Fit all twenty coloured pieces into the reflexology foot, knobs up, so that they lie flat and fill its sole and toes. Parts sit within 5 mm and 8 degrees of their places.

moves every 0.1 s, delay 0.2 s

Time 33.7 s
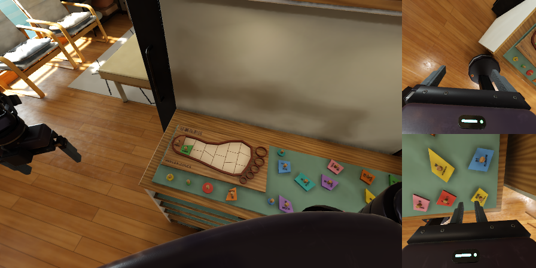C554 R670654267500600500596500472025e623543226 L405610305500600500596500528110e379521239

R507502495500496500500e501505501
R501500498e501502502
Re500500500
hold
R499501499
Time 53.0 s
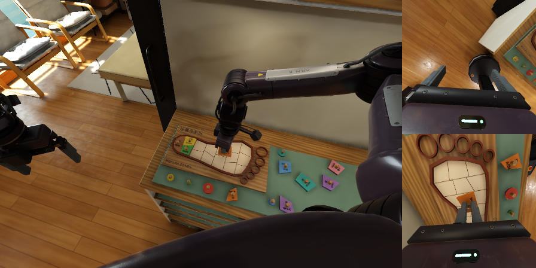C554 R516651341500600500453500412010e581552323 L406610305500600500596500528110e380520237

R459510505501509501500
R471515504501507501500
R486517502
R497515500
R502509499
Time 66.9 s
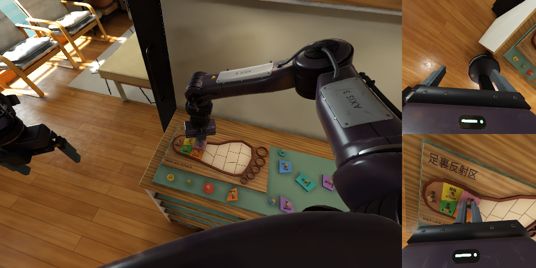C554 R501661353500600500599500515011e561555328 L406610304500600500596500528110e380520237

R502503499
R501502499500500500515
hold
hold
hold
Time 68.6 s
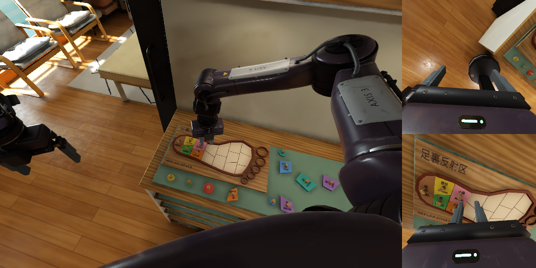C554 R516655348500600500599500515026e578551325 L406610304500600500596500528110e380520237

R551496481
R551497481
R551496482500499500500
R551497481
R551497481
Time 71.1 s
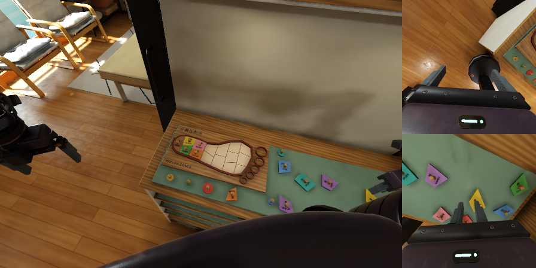C554 R657652298499600500598501517026e627552238 L405610305500600500596500528110e379521239

R545502483
R539503486
R528504489500500499500
R517504493
R507502496
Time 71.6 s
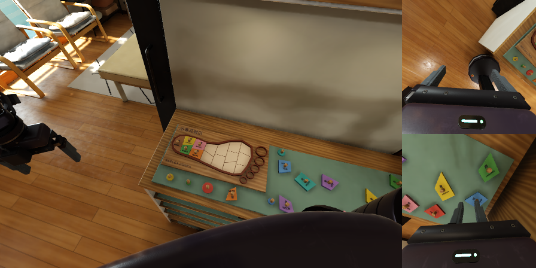C554 R679654290499600500598501518026e628551247 L405609305500600500596500528110e379520238

R502500498
hold
hold
hold
hold
R498499499
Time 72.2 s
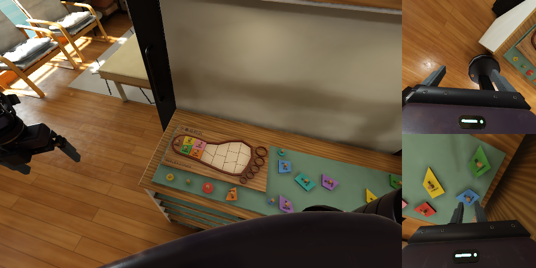C554 R682655289500600500598500518026e629552248 L405609305500600500596500528110e379520238

R497499498
hold
hold
hold
R499508499
R498517499
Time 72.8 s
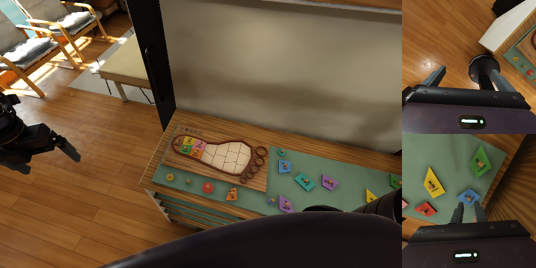C554 R681655289500600500598500518026e629552248 L405609305500600500596500528110e379520238

R499520499
R500518499e500511508
R500513498
R499507499
R499502498
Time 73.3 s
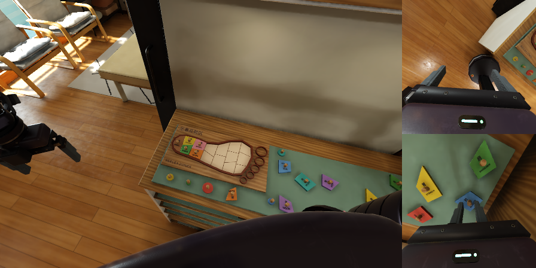C554 R681665289500600500598500518026e629556251 L405610305500600500596500528110e379521238

hold
R499499499
hold
R499499499500500500474
hold
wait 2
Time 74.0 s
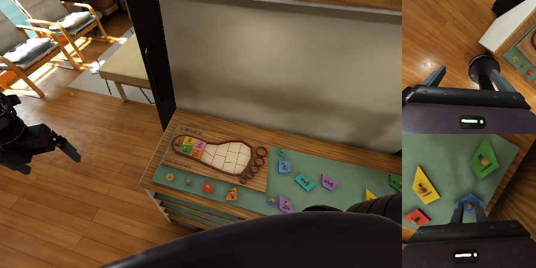C554 R681666289500600500598500518020e629556252 L405610305500600500596500528110e379521238

hold
R500499499
hold
hold
hold
R499489499
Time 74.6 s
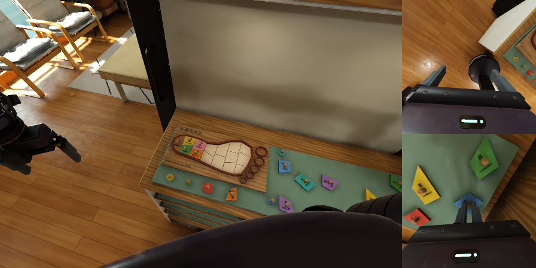C554 R681666289500600500598500518010e629556252 L405610305500600500596500528110e379521238

R496480500
R482478502500504500500
R467480507500509500500
R456484511500511500500e497500474
R450490513500511500500e496503478
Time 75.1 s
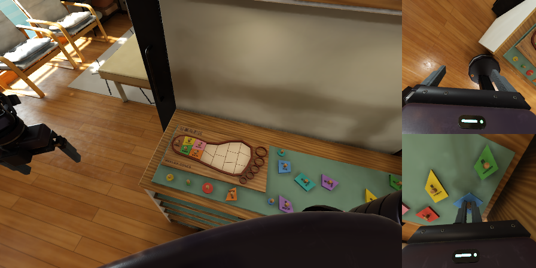C554 R671656292501600500600499509010e628553243 L405610305500600500596500528110e379521239

R449493514500511501500e496505484
R449494514500512501500e497506489
R449495514500512501500e498507494
R449495513500511500500e500501500
R448496513500511500500e502495506
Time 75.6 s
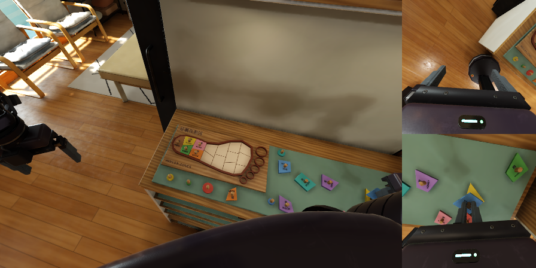C554 R643653300500600500599500487010e626556234 L405610305500600500596500528110e379521239

R448496513500512501500
R448496514500512501500e504496515
R449497514500512500500e505494522
R449497514500512500500e505498524
R448497514500511500500e504504528
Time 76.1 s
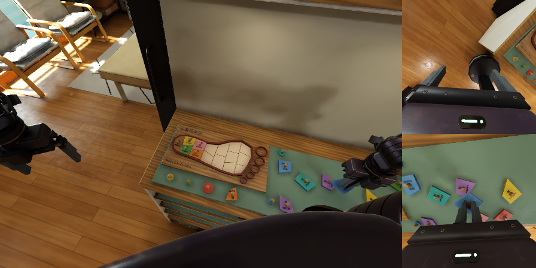C554 R615651308501600500594499465010e628553241 L405609305500600500596500528110e380520239

R448497514500511501500
R449498513500512501500
R448498513500512500500
R448498514500512500500
R449498514500512500500
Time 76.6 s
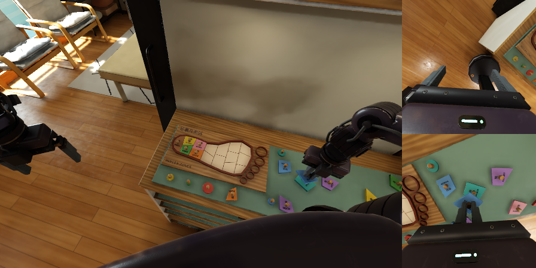C554 R587650316500600500584499446010e629554260 L405610305500600500596500528110e380520238

R449498513500512500500
R448498513501511501500
R448499513501511501500
R449499513500512500500e469496556
R449499514500512500500e462493555
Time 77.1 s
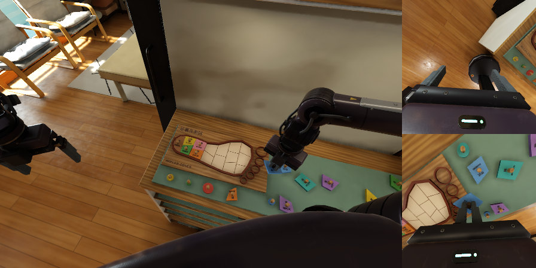C554 R558650324500600500570500429010e620553290 L406610305500600500596500528110e380520238

R449499515500512500500e458494549
R449500514500512501500e457498542
R449501513500512501500
R450502513500511500500
R450502514501511500500
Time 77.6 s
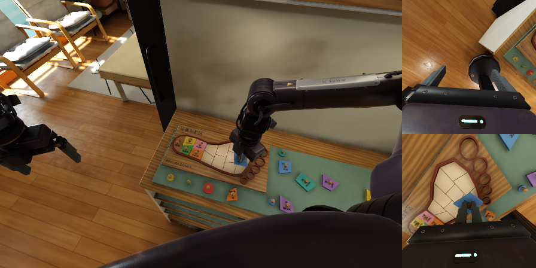C554 R530651333500600499552499415010e598551315 L406610305500600500596500528110e380520238

R451505513501511500500
R459510511500510501500
R470515508500509501500
R485517504
R497515500501502500500e491505502
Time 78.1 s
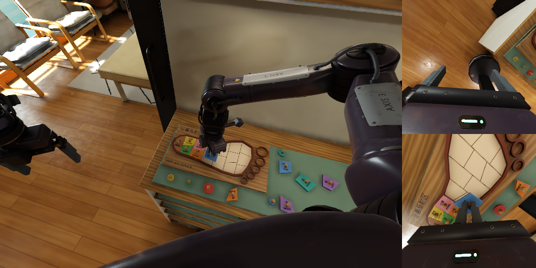C554 R509655338500600499536499407010e576556325 L406610305500600500596500528110e380520237

R502509499
hold
hold
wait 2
R502499499
R503499499
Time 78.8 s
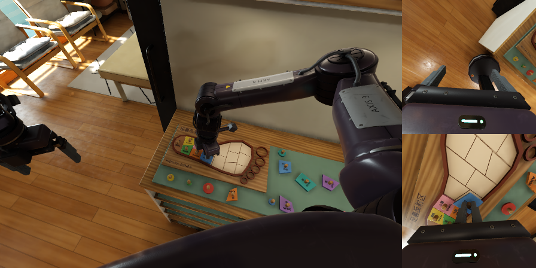C554 R508660339500600500535500406010e573558326 L406610305500600500596500528110e380520237

R503499500
hold
hold
hold
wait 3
R501501498500499500500
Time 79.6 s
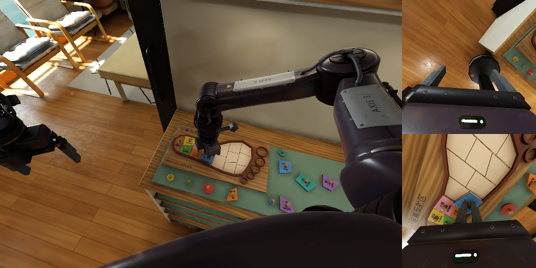C554 R509660339500600500535500406010e573558326 L406610305500600500596500528110e380520237

R501502498
R501503499
R500505499
R500505499
R501504499
R501503499
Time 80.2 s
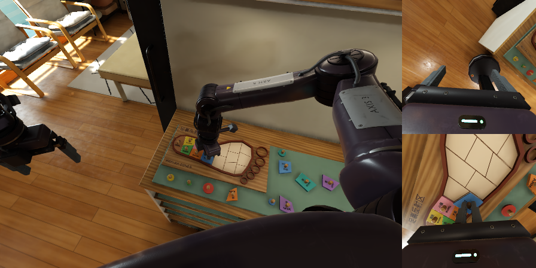C554 R509662339501600500535500407010e573559326 L406610305500600500596500528110e380520237

R501503499500500500515
hold
hold
hold
hold
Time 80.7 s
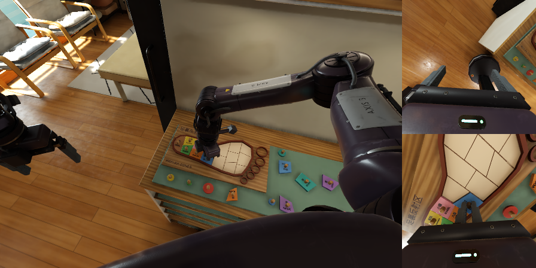C554 R509663339501600500535500407024e572560326 L406610305500600500596500528110e380521238

hold
R501489499
R505479498500499501500
R520479495500495501500
R537484491500490500500
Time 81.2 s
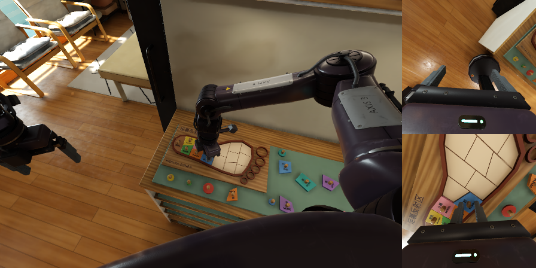C554 R510658338500600500537500407025e575557325 L406610304500600500596500528110e380520237

R548488489500489500500
R552491488500489500500e544489479
R553494487500489500500
R552495487500488500500
R552496487500488499500
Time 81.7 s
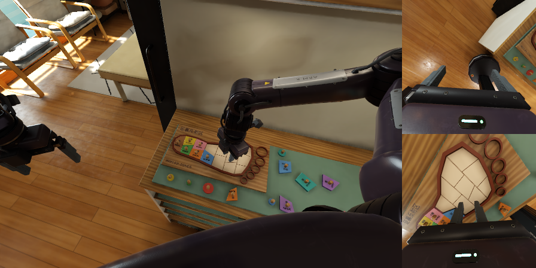C554 R537652332500600500556501417025e598551315 L406609305500600500596500528110e380520237

R552497488500489499500
R552498488500489500500
R553498487500489500500
R553498487500489500500
R552499487500488500500
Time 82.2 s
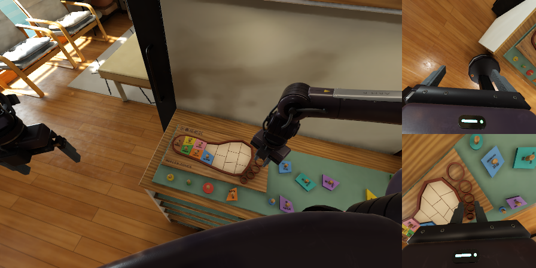C554 R565651326500600500573501431025e620552290 L406609305500600500596500528110e380520238

R552499488500488499500
R552500488500489499500
R552500487500489499500
R551500487500488500500e504505460
R551502487500488500500e502505464
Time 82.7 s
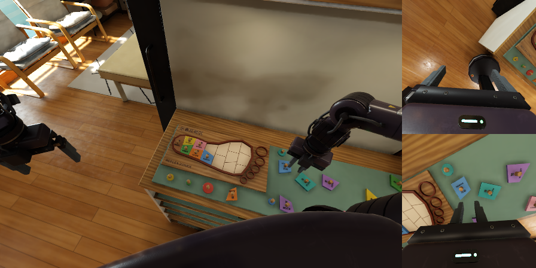C554 R592651320500600500585500447025e629554262 L406609305500600500596500528110e380520238

R551503488500489500500e500502472
R547503489500489499500e499500480
R539504490500488499500
R528506493500488499500
R517506495500489500500
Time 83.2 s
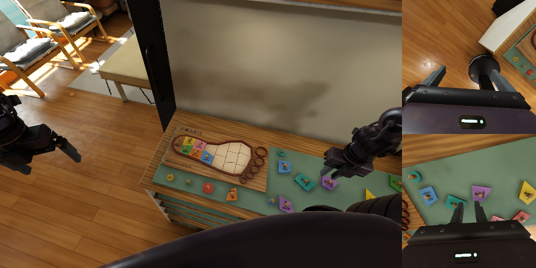C554 R618654314500600500594500467025e629556247 L405610305500600500596500528110e379521239

R507503497
hold
R499499499501500499500
hold
R500499499500500500500
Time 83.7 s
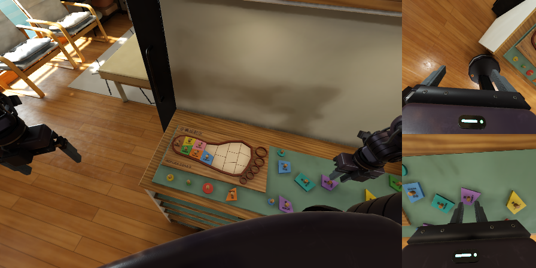C554 R622656313500600500597500476025e629555246 L405610305500600500596500528110e379521238

R500499499
R499500499
R499508499
R499516499
R499519500e501502510
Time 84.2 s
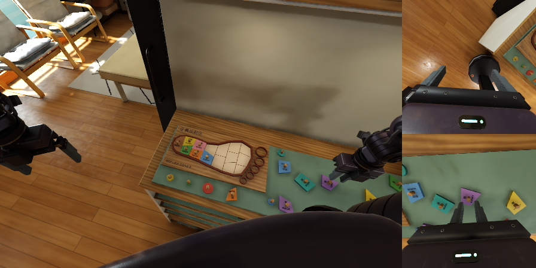C554 R622657313500600500597500476025e629555247 L405610305500600500596500528110e379521239

R500518500e500505511
R500513499
R499506499
R499503498
hold
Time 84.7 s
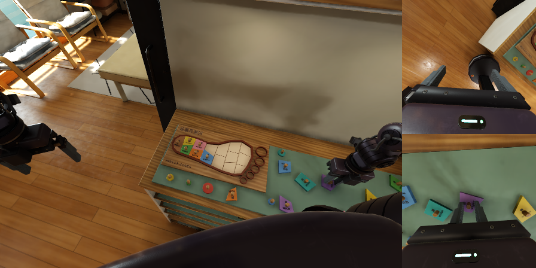C554 R622665313500600500597500476025e629555251 L405610305500600500596500528110e379520238

hold
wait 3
R498499498
hold
hold
hold
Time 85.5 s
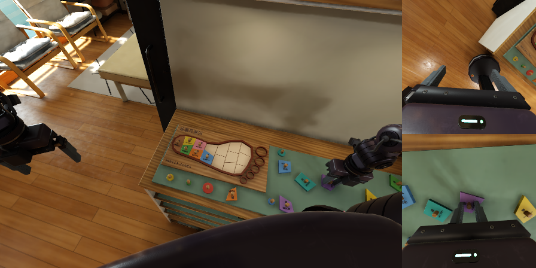C554 R622666313500600500597500476025e629555251 L405610305500600500596500528110e380520238

R499499499500500500475
hold
hold
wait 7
R500489499
R498479500
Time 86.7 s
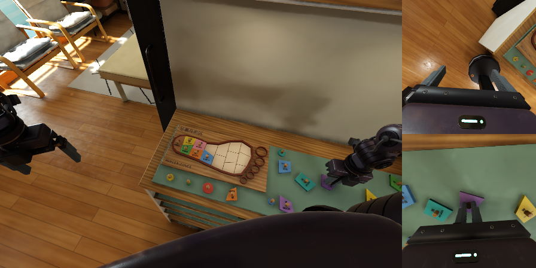C554 R622666313500600500597500476010e629555251 L405610305500600500596500528110e380520238

R485476503500506500500
R471478508500512500500
R460483513500514500500e500505517
R454489515500515500500
R451492515500516500500
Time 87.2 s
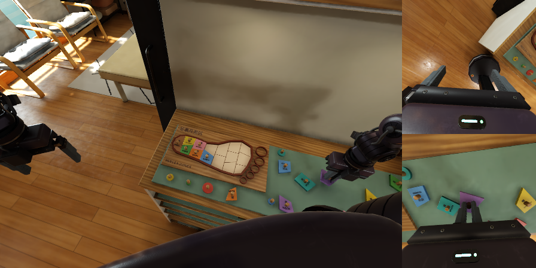C554 R611655317500600500593500462010e629556252 L405610305500600500596500528110e380520239

R451493515500516500500
R451493515500516500500
R451494514500516500500
R451495514500517501500
R451496515500517501500
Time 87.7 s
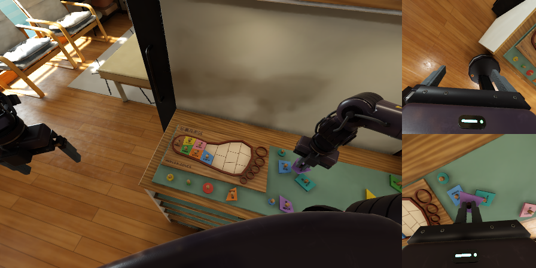C554 R587652325501600500579500439010e627554273 L406610305500600500596500528110e380520238

R451496516500516500500
R451497516500516500500e472491551 Le501500503
R451498515500516500500e468491548
R451497515501516500500e466494543
R450498514500516501500e462497540
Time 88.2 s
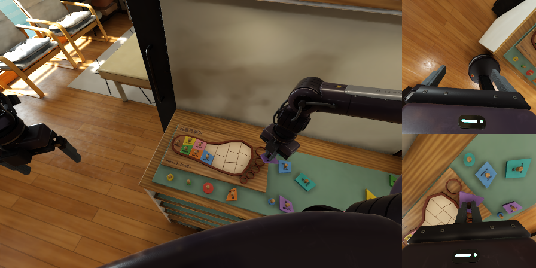C554 R557650335501600500554500416010e614550300 L406610305500600500596500528110e380520238

R451499515500516501500
R451500516500517500500
R452501515500517500500
R452502515501516500500
R454505514501515500500
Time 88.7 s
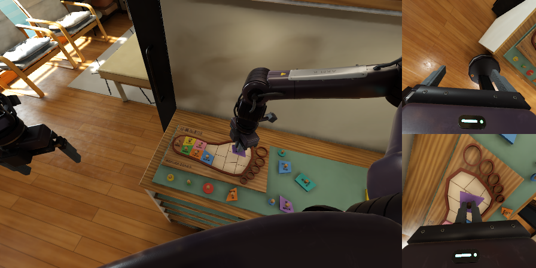C554 R532650343501600499528499404010e592550319 L406610305500600500596500528110e380521238

R463512511500514501500
R475517508500512501500
R488518504e481509505
R498515501501502500500
R502508499
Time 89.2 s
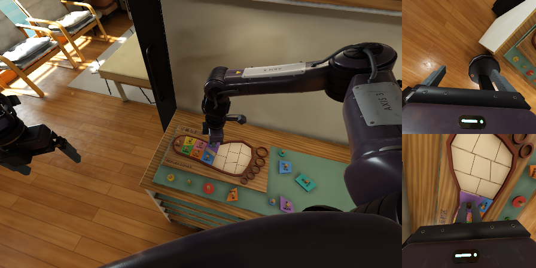C554 R513657349500600499503499400010e575556326 L406610304500600500596500528110e380520237

hold
hold
hold
hold
hold
hold
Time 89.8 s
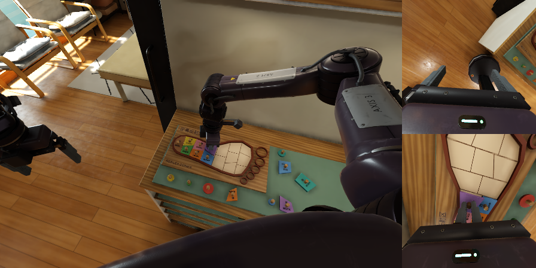C554 R513660350500600500502500400010e574557326 L406610304500600500596500528110e380521237

R502500499
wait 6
R501500500
R502501500
R501503500
R501505500
